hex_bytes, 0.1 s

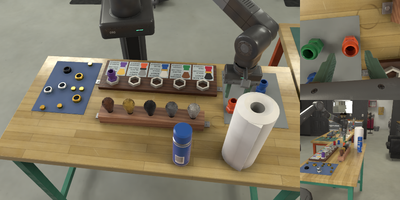R 257 701 590, -1 100 0, -99 -1 14, 51. Camera 1566, -5 77 64, 100 6 0

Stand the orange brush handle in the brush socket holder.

7FE80F8A080080080088F
